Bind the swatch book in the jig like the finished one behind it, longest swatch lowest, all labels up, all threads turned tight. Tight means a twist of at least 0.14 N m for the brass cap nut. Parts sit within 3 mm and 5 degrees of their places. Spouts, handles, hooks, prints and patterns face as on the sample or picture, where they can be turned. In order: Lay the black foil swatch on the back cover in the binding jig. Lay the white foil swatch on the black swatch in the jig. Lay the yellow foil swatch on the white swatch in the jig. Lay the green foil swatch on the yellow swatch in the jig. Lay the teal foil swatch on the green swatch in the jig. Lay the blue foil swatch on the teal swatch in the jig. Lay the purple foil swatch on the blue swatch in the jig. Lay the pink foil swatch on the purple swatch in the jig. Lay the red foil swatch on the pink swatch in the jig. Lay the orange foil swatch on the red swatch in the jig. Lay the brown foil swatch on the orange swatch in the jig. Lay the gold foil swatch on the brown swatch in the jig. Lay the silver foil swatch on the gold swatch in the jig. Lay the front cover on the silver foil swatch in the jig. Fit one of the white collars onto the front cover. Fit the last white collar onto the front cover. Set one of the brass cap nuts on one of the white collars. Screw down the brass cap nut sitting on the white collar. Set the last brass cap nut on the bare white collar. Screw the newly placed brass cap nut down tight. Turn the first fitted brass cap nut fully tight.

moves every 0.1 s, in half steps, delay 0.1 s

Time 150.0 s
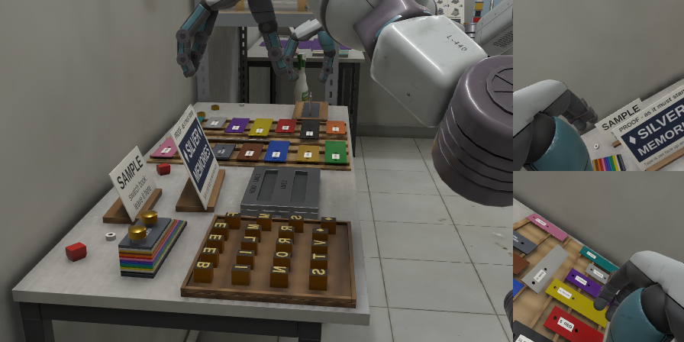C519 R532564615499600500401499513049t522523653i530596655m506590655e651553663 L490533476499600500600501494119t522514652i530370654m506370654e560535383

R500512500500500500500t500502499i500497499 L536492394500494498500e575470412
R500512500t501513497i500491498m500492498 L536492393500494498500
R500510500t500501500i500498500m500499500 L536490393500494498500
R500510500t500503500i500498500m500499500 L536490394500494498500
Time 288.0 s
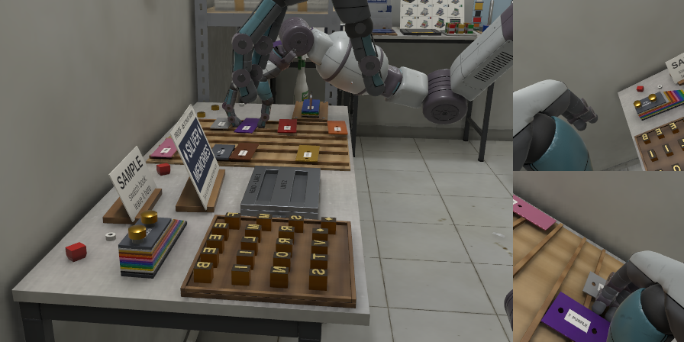C519 R494596618500600499402500519046t521524653i530590655m506589654e625581632 L513527409500600500600500505119t522514652i530370654m506370654e628484336

hold
R498496500
R500482500
R500460502
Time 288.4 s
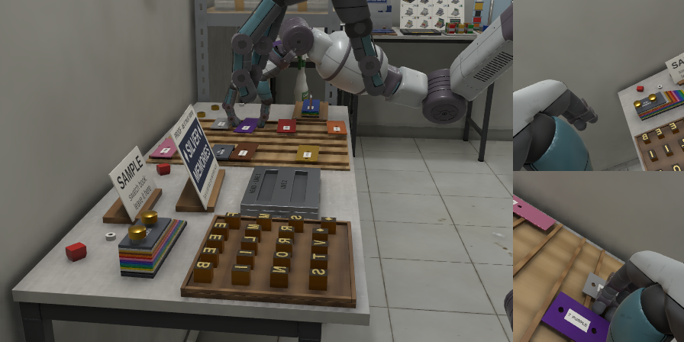C519 R494595618500600499402500518045t522525653i530590655m506589655e624581632 L513527409500600500600500505119t522514652i530370654m506370654e628484336

R503440503
R511426510
R521416518
R535420533500498500500
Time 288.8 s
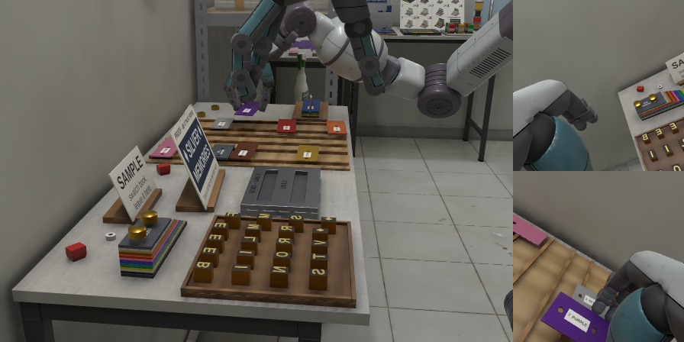C519 R495582620499600500402499519045t522525654i530590655m506589655e622577634 L513527409500600500600500505119t522514652i530370654m506370654e628484336

R551432549500496500500
R562454561500496498500t499503499
R568470568500496498500
R570486569
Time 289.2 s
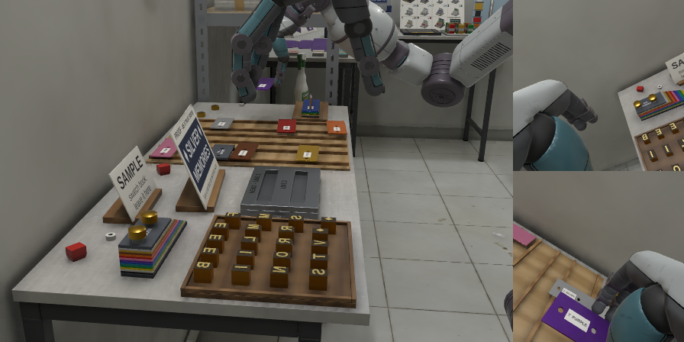C519 R506569631499600500401499516045t521524653i530590655m506589655e627572643 L513527409500600500600500505119t522514652i530370654m506370654e628484336

R573496571500498500500
R573500571500496500500
R571502571500496498500
R568504566
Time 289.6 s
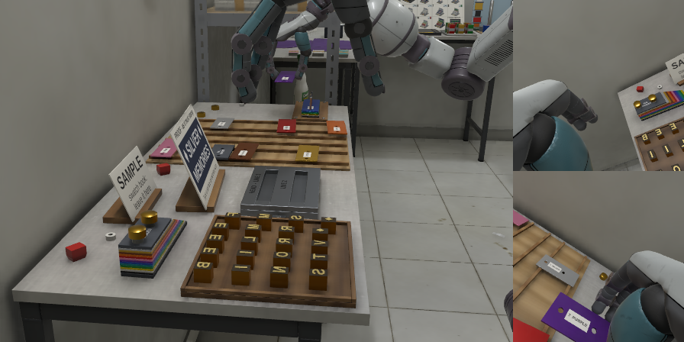C519 R521568645498600500401498514045t521524653i530590655m506589655e644569651 L513527409500600500600500505119t522514652i530370654m506370654e628484336

R562504559500498498500
R549502550
R536502537
R522502523
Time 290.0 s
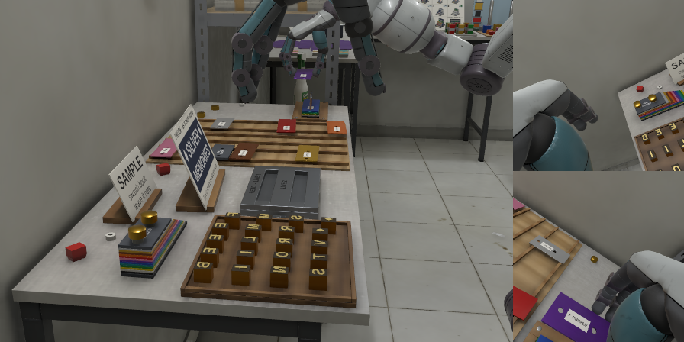C519 R533568657499600499401499512045t521524653i530590655m506589655e659566655 L513527409500600500600500505119t522514652i530370654m506370654e628484336

R511500510
hold
hold
hold
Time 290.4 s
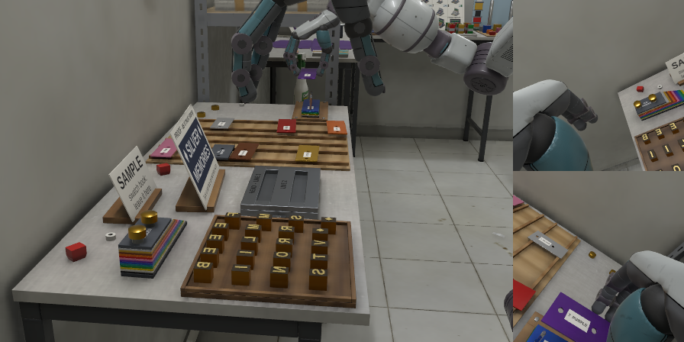C519 R535568659499600499401499512045t521524653i530590655m506589655e662566655 L513527409500600500600500505119t522514652i530370654m506370654e628484336

R506516499500498502500
R514532499499496504500e524526480
R516540496
R512538497
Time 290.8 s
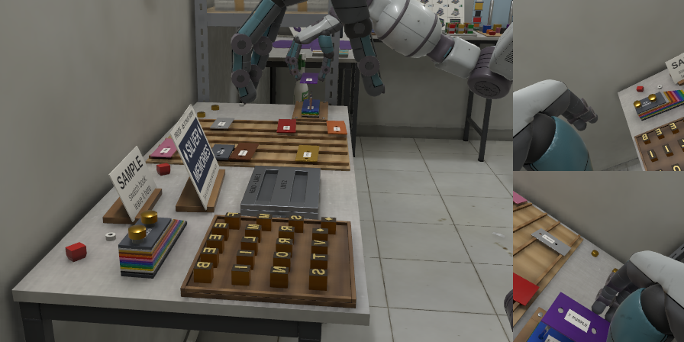C519 R537573659498600499401498511045t521524653i530590655m506589655e664568653 L513527409500600500600500505119t522514652i530370654m506370654e628484336

R506534499
R502526500
R500518500
R500512500
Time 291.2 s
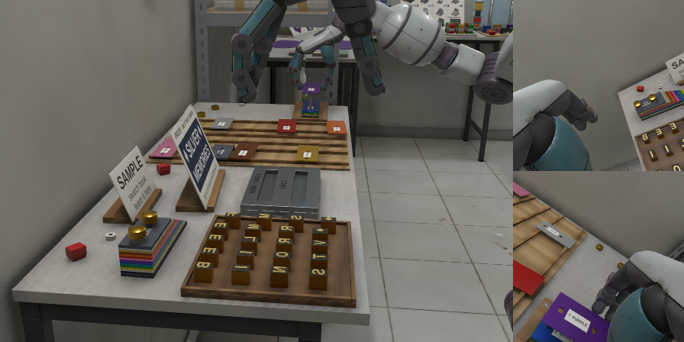C519 R538579659498600499401498511045t521524653i530590655m506589655e668572650 L513527409500600500600500505119t522514652i530370654m506370654e628484336

R500506500
hold
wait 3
R500502500
R500504500
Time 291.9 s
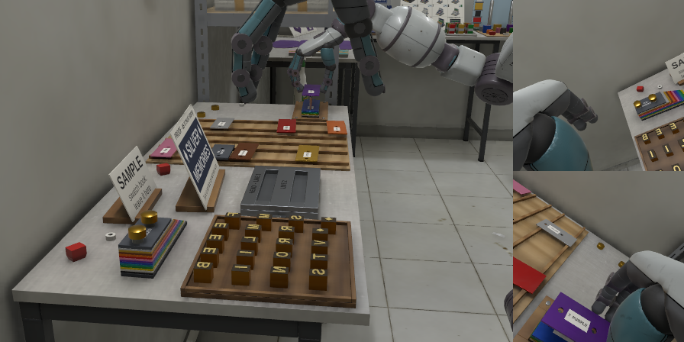C519 R538580659498600499401498511045t521524653i530590655m506589655e668572650 L513527409500600500600500505119t522514652i530370654m506370654e628484336

R500510500
R500514500
R500524500
R500534500
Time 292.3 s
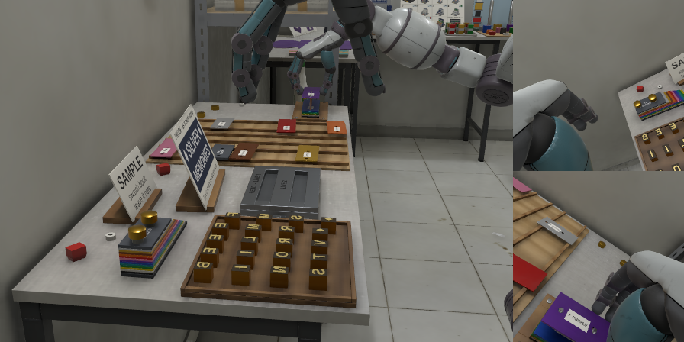C519 R538583659497600499401498511045t521524653i530590655m506589655e669573649 L513527409500600500600500505119t522514652i530370654m506370654e628484336

R500540500
R500536500t500502500
R500522500t500501500i500499500m500499500
R500508500t500499500i500501500m500501500
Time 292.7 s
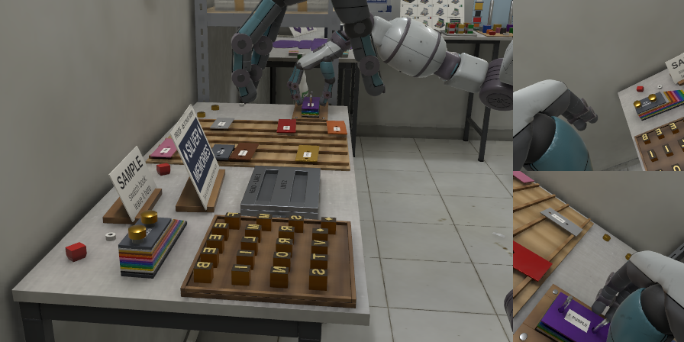C519 R539590659498600499401498511045t521524653i530590655m506589655e670575647 L513527409500600500600500505119t522514652i530370654m506370654e628484336

hold
Rt500499500i500502500m500501500
Rt500499500m500501500
Rt500496500i500504500m500505500
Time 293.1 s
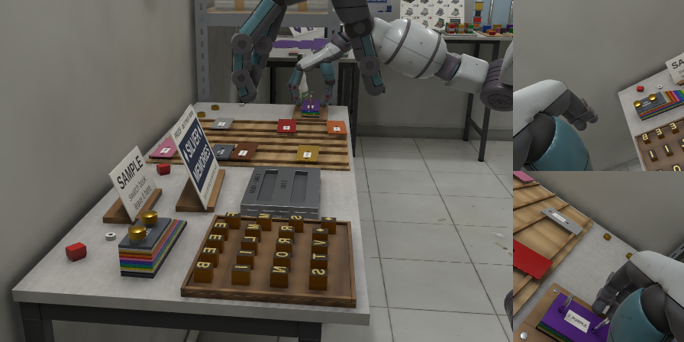C519 R539591659498600499401498511047t521523653i530591655m505590655e671576647 L513527409500600500600500505119t522514652i530370654m506370654e628484336

Ri500504500m500506500
Rt500498500
hold
hold
hold
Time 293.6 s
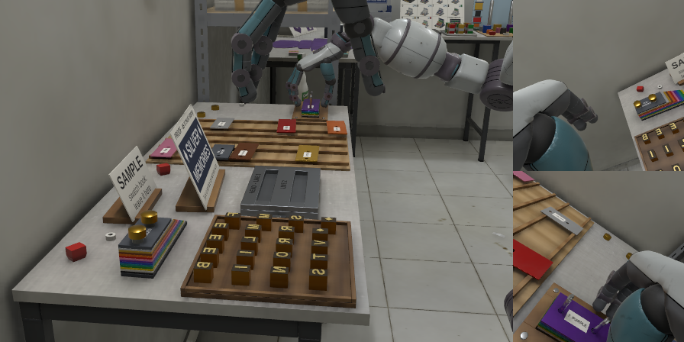C519 R539591659498600499401498511056t521520653i530596655m505596655e671576647 L513527409500600500600500505119t522514652i530370654m506370654e628484336

R500480500m500499500
R500458498
R494432493e478482518
R486422483498500500500
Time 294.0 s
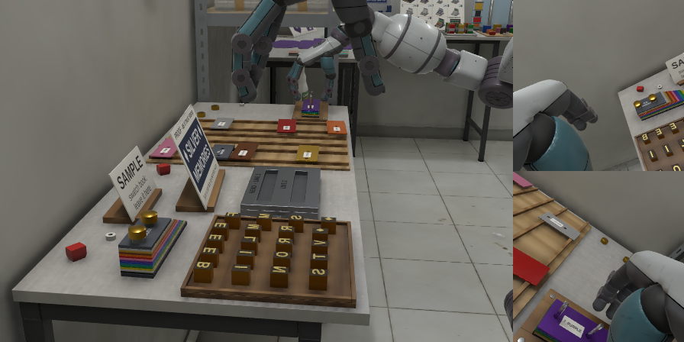C519 R538585658497600499401498511055t521520653i530596655m505596655e670574648 L513527409500600500600500505119t522514652i530370654m506370654e628484336

R463430460
R441452436t501502500i500499500m500499500
R427478421501500498500
R422492416501500498500e405506484
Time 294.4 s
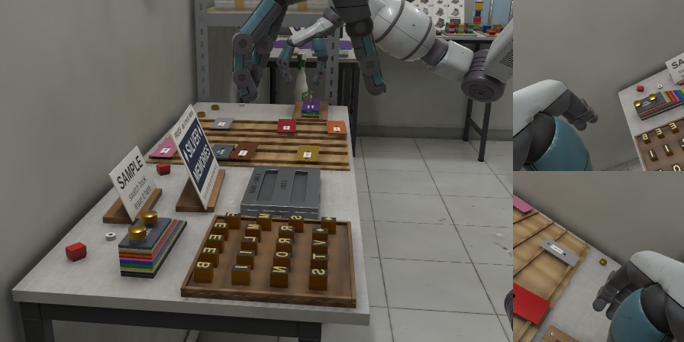C519 R529572648497600499401498511054t521521653i530595655m505595655e659570651 L513527409500600500600500505119t522514652i530370654m506370654e628485336

R421500414501500498500e403512472
R422502416501500498500e403510466
R422502416503500497500e404508462
R421504414501500498500
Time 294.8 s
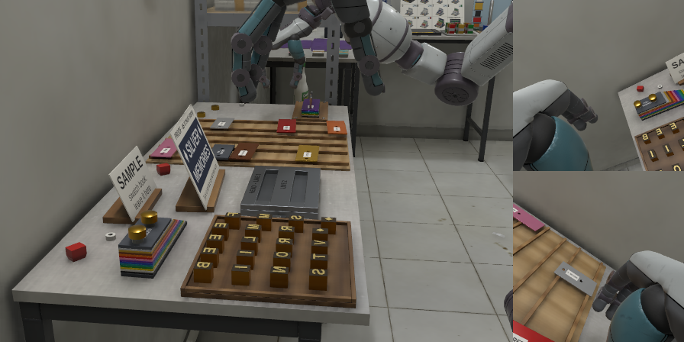C519 R513572631501600500401500511053t521521653i530595655m505595655e638572647 L513527409500600500600500505119t522514652i530370654m506370654e628485336

R421504414501500498500
R422502416503500497500
R422502416503500497500
R422502416501500498500
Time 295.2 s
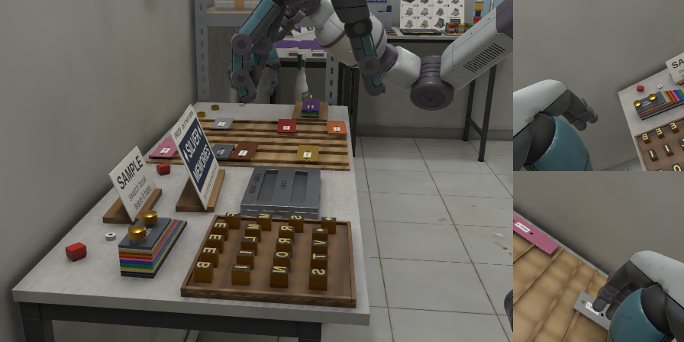C519 R496573613504600502401503511053t521522653i530595655m505595655e618572637 L513527409500600500600500505119t522514652i530370654m506370654e628485336

R424504416501500498500
R422506416501500498500
R422514418503500497500
R425522420
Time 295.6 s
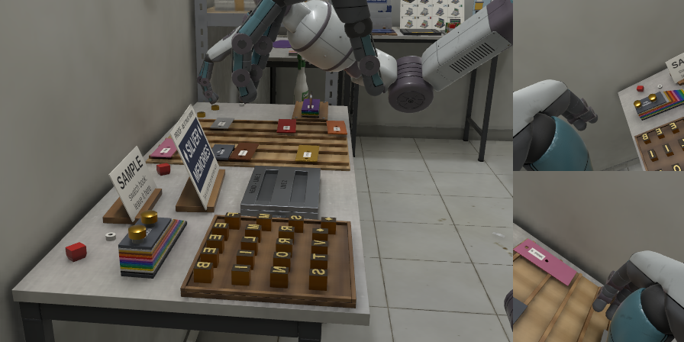C519 R479574595507600504401507512053t521522653i530595655m505595655e599571624 L513527409500600500600500505119t522514652i530370654m506370654e628485336

R427534421502500500500
R430544424501500498500
R436548431
R444544438
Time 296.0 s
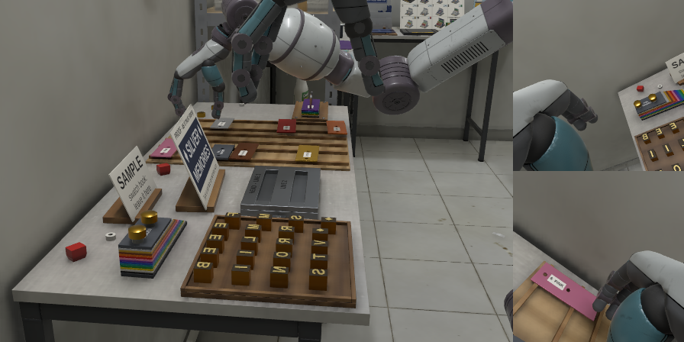C519 R464582578510599505401509512053t522522653i530595655m505595655e585568610 L513527409500600500600500505119t522514652i530370654m506370654e628485336

R456534453
R470524470
R486514487
R497506497500500502500
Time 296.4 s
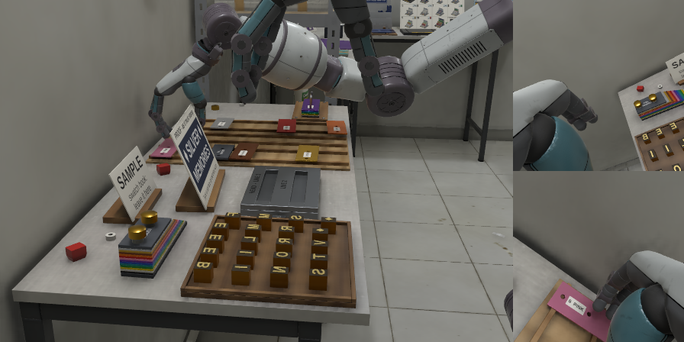C519 R456588569510599505401509512053t522522653i530595655m505595655e578567600 L513527409500600500600500505119t522514652i530370654m506370654e628484336

hold
hold
hold
R500504502
R501510504
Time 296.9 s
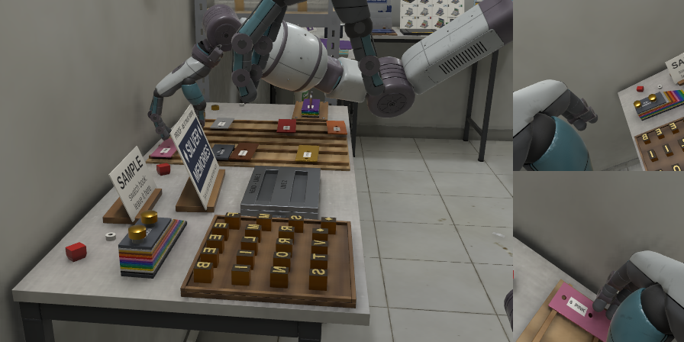C519 R456589569509599506401508512053t522522653i530595655m505595655e578568599 L513527409500600500600500505119t522514652i530370654m506370654e628484336

R501512506
R501510504
R500510502
R500510500
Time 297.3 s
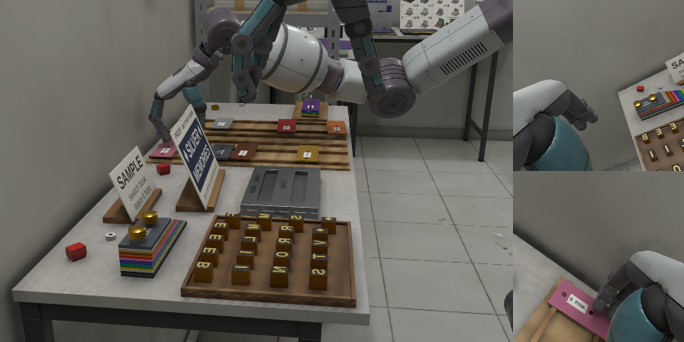C519 R456590570509599506401508512053t522522653i530595655m505595655e579568600 L513527409500600500600500505119t522514652i530370654m506370654e628484336

R500508500
R500506498
hold
R500504500
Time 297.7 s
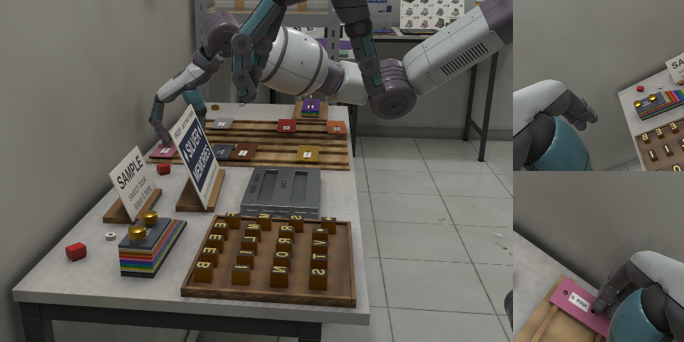C519 R456592570509599506401508512053t522522653i530595655m505595655e580569599 L513527409500600500600500505119t522514652i530370654m506370654e628484336

R500504502
R500506502
R500500500
Ri499500500
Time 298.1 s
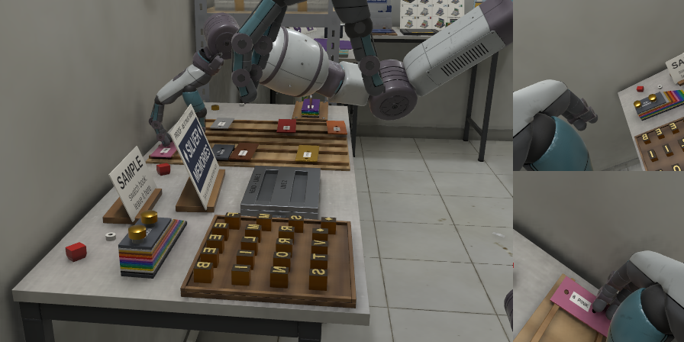C519 R456593570509599506401508512053t522522653i530595655m505595655e580569599 L513527409500600500600500505119t522514652i530370654m506370654e628484336

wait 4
R502502500
R506504499
R516504498i501500500
R526504498
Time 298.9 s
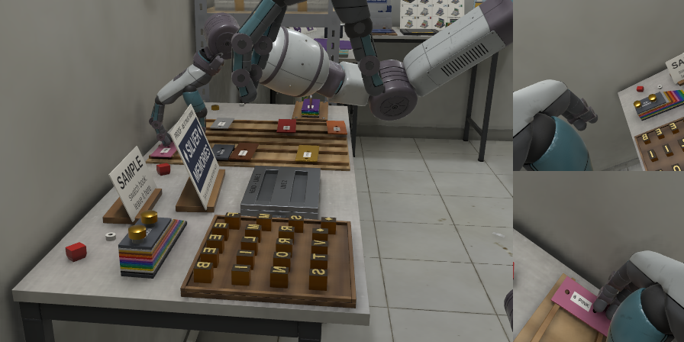C519 R456593570509599506401508512053t522522653i529595655m505595655e580570599 L513527409500600500600500505119t522514652i530370654m506370654e628484336

R536504497
R540506494i500498499
R538506495
R534504496
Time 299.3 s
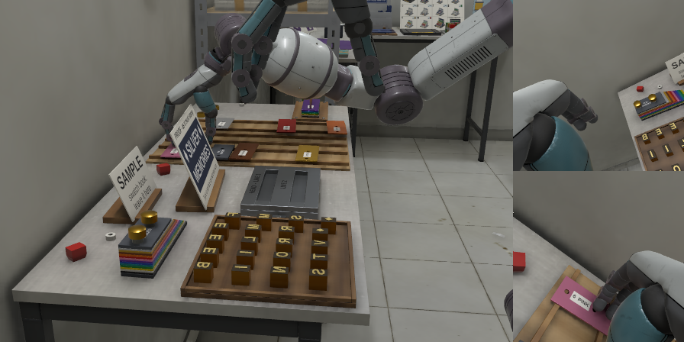C519 R463593569508600506401507512053t522522653i530596655m505595655e585573602 L513527409500600500600500505119t522514652i530370654m506370654e628484336

R524504498i500498500
R514502499
R506496499
R500488500
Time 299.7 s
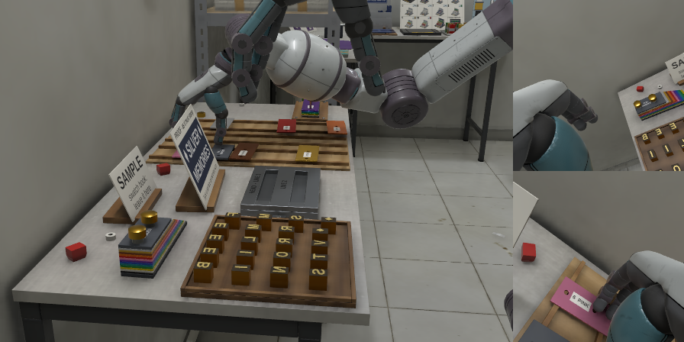C519 R468593569508599506401507512052t522522653i530594654m505595655e588576603 L513527409500600500600500505119t522514652i530370654m506370654e628484336

R485486497499500502500
R468492495496500507500i500501500
R455496494494500510500
R452496495494500510500
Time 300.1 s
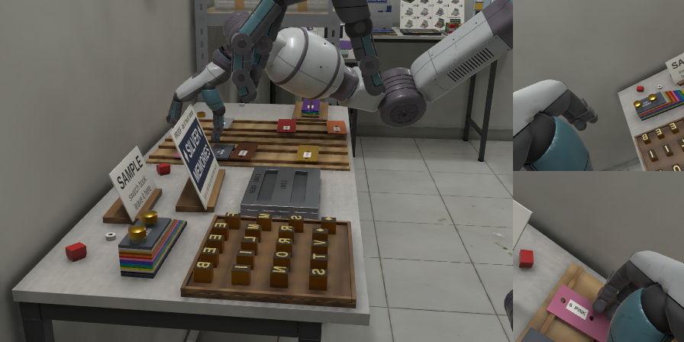C519 R465591568507600504401506512052t522522653i530593654m505595655e586575602 L513527409500600500600500505119t522514652i530370654m506370654e628484336

R468498497496500507500
R489500498
hold
hold
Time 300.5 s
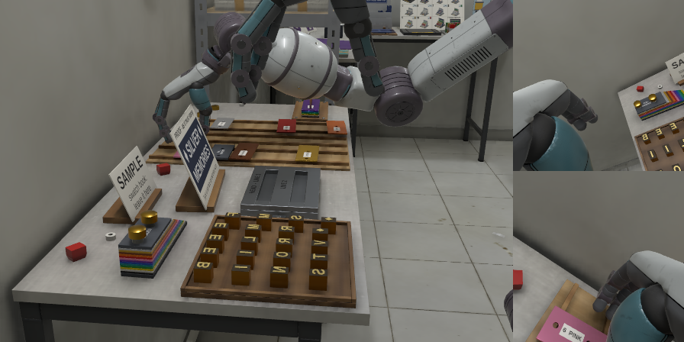C519 R458591567502600501401502512052t522522653i530594654m505595655e584573600 L513527409500600500600500505119t522514652i530370654m506370654e628484336

R487500499499500504500
R476498496498500507500
R481498496
hold
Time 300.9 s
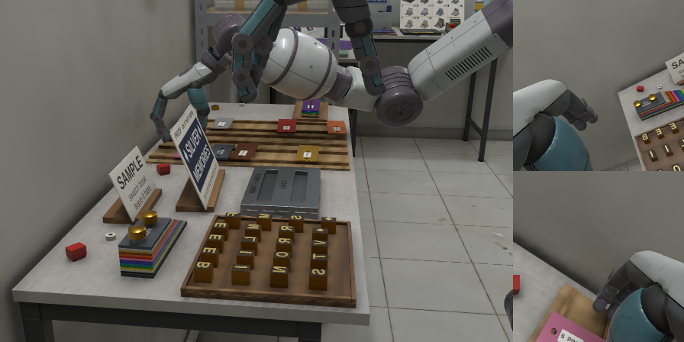C519 R456590567499600500401499511052t522522653i530594654m505595655e583573599 L513527409500600500600500505119t522514652i530370654m506370654e628484336

hold
hold
R512500499
R522502497500498500500
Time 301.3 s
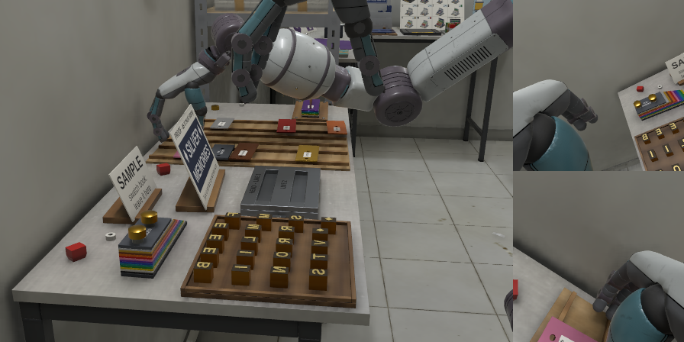C519 R455590567499600500401499512052t522522653i530594654m505595655e583573599 L513527409500600500600500505119t522514652i530370654m506370654e628484336

R524502498500496500500
R520504499500496500500
R510510500
R502520500
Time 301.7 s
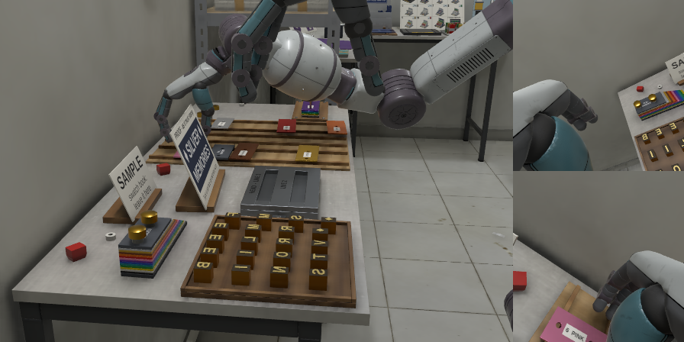C519 R459590566498600500400498509052t522522653i530594654m505595655e586575601 L513527409500600500600500505119t522514652i530370654m506370654e628484336

R500526500
R500526500
R500522500
R500516500
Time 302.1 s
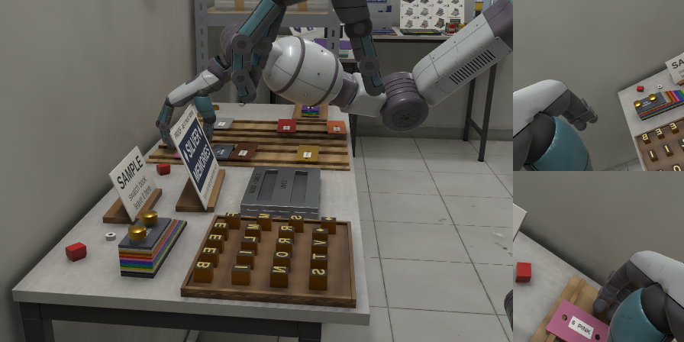C519 R460595566499600500400499509052t522522653i530594654m505595655e588577600 L513527409500600500600500505119t522514652i530370654m506370654e628484336

R500512500
hold
Rt500503500i500498500m500496499
Rt500506500i500494500m500492499
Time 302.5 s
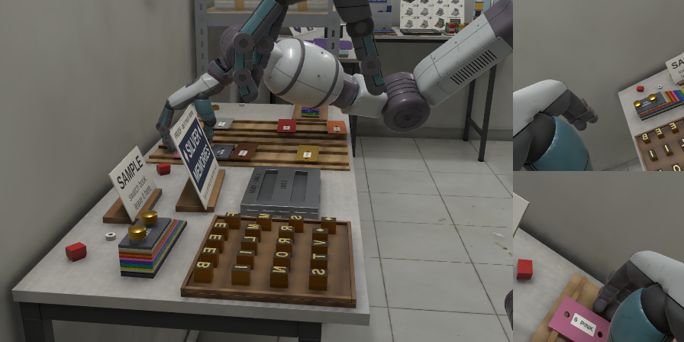C519 R460596566499600500400499509052t521522653i530594654m505595655e588577600 L513527409500600500600500505119t522514652i530370654m506370654e628484336

Rt500510501i500491501m500489500
Rt500511500i500490500m500489500
Rt500501500i500501500m501500500
Rt500503499i500501499
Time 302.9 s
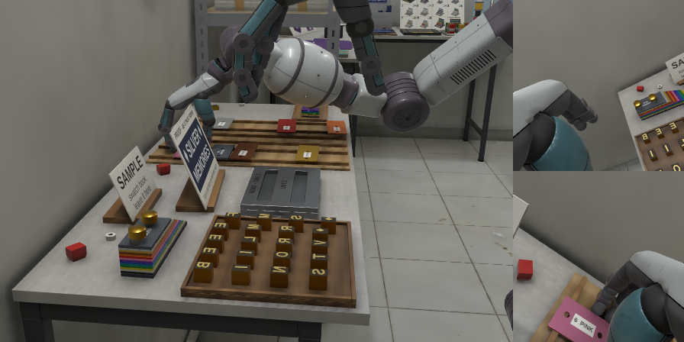C519 R460596566499600500400499509043t521523654i530588655m505587655e588577600 L513527409500600500600500505119t522514652i530370654m506370654e628484336

R500510500m500501499
R500508500t500505499i500498500m500498499e504500507
R498506500
hold
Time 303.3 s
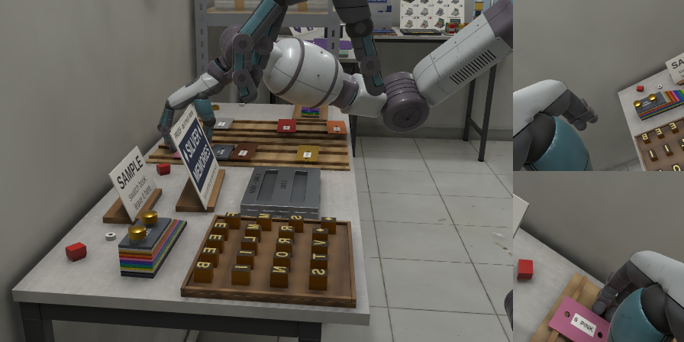C519 R460596566499600500400499509045t521523653i530589654m506589655e588577601 L513527409500600500600500505119t522514652i530370654m506370654e628484336

R500498502
R500484502
R500462502
R503436503
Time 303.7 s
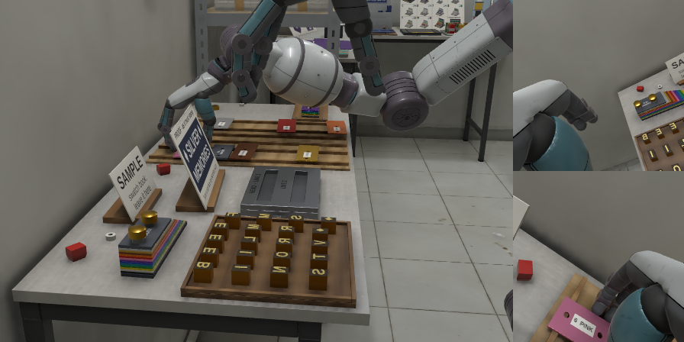C519 R460595566499600500400499509045t521523653i530589655m506588654e588577601 L513527409500600500600500505119t522514652i530370654m506370654e628484336

R511420512
R522410523
R535416541
R547432558
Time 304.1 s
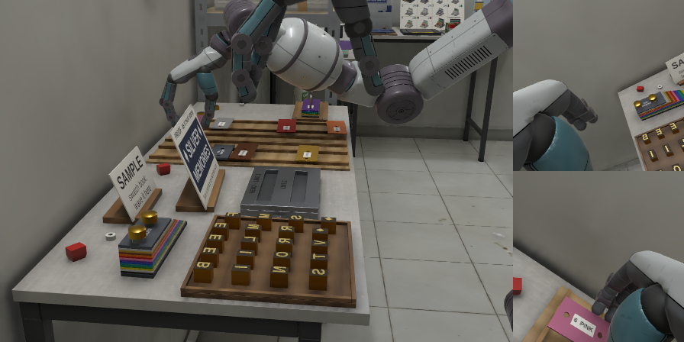C519 R462579569498600500400498509044t521523653i530589655m506588654e585572604 L513527409500600500600500505119t522514652i530370654m506370654e628484336

R559454572
R565472579
R569488582
R568496584500502498500e563506565
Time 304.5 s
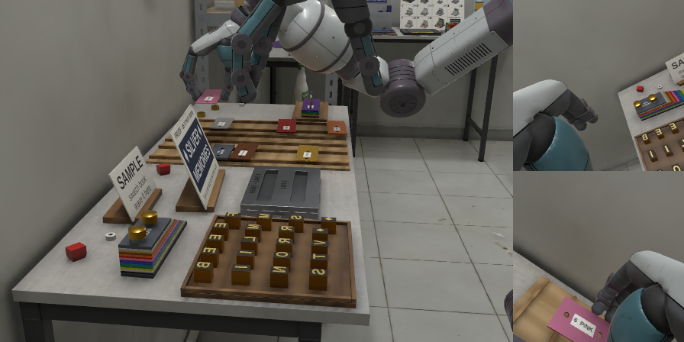C519 R473568583498600500400498509044t521523653i530589655m506588654e592572615 L513527409500600500600500505119t522514652i530370654m506370654e628484336

R568502584
R568504584
R570504584
R570502584
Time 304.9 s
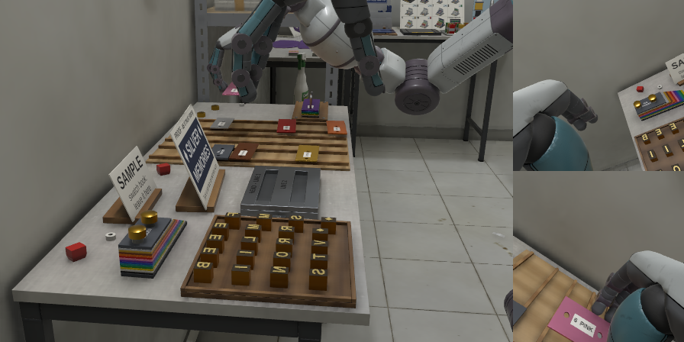C519 R488568600498600500401498510044t521523653i530589655m506588654e606573628 L513527409500600500600500505119t522514652i530370654m506370654e628484336

R567502582500502498500
R567502582t501505500
R567502582
R567502582
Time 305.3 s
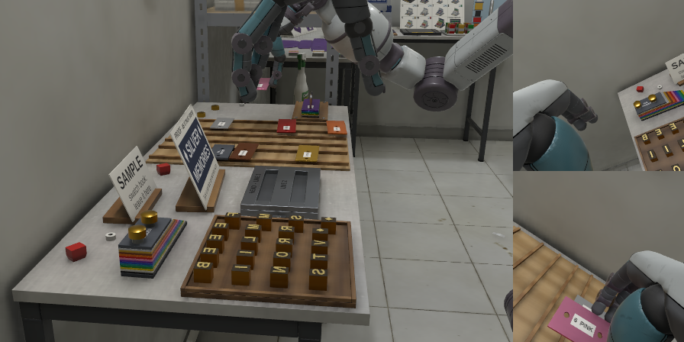C519 R502568618498600500401498511044t521524653i530589655m506588654e623573639 L513527409500600500600500505119t522514652i530370654m506370654e628484336

R567502582502502500500
R567502582
R567502582
R567502582500502498500
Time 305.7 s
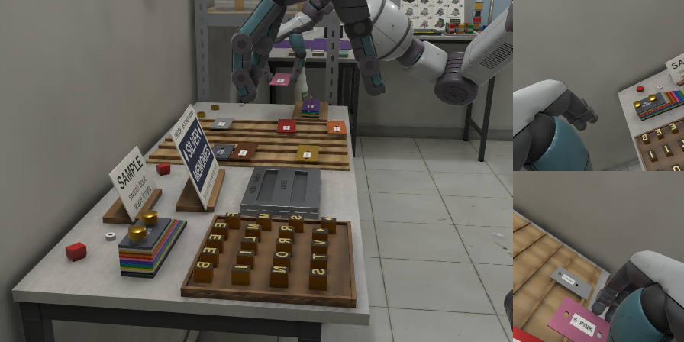C519 R517568636498600501401498512044t522524654i530589655m506588654e640571648 L513527409500600500600500505119t522514652i530370654m506370654e628484336

R565502579
R559502572
R547502558e549496507
R535502543
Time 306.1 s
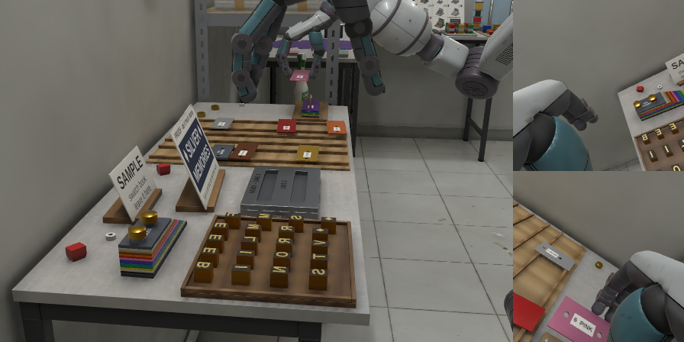C519 R531568652498600500401498512044t522524654i530589655m506588654e657568653 L513527409500600500600500505119t522514652i530370654m506370654e628484336

R521502526
hold
R500500502
hold
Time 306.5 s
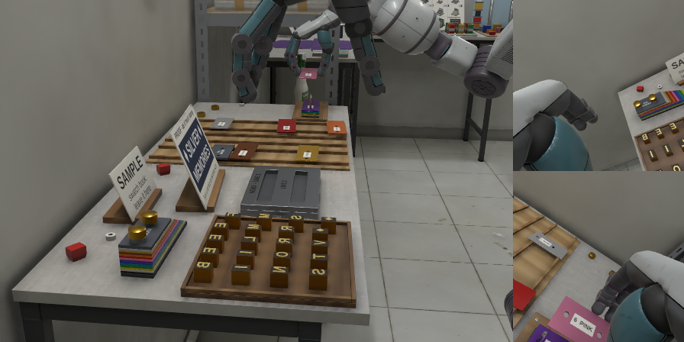C519 R536568659498600500401498512044t522524654i530589655m506588654e662568653 L513527409500600500600500505119t522514652i530370654m506370654e628484336

hold
R505516495498496500500
R510532489496494501500
R510542489
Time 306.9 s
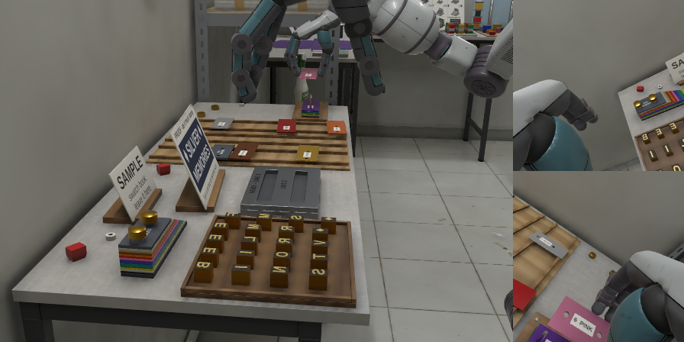C519 R536569658498600500401498512044t522524654i530589655m506588654e662568653 L513527409500600500600500505119t522514652i530370654m506370654e628484336

R507538494
R503532495
R501526498
R500518500
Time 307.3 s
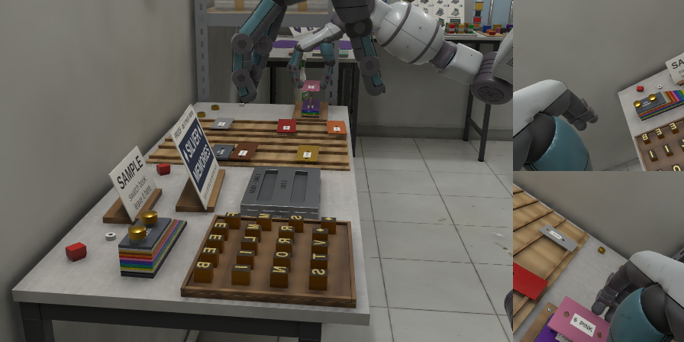C519 R538577656498600499401498510044t522524654i530589655m506588654e666572650 L513527409500600500600500505119t522514652i530370654m506370654e628484336

R500512500
hold
hold
hold
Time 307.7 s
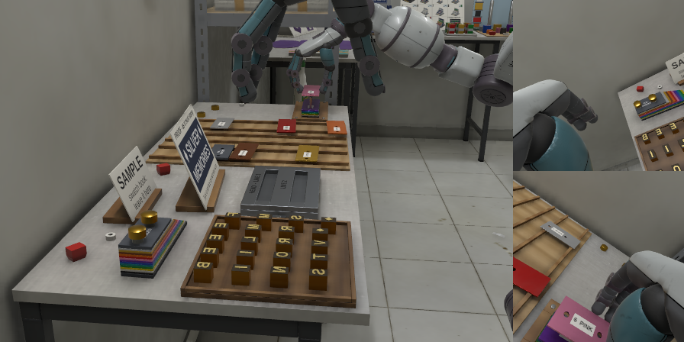C519 R538580656498600498401498510044t522524654i530589655m506588654e667573649 L513527409500600500600500505119t522514652i530370654m506370654e628484336

R502500500
hold
R502504501
R500506502
R500510500
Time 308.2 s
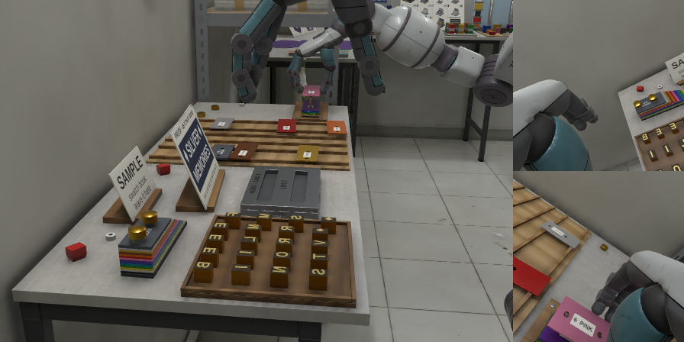C519 R538580656498600499401498510044t522524654i530589655m506588654e667573649 L513527409500600500600500505119t522514652i530370654m506370654e628484336

R500512498
R500522500
R498530500
R500536500
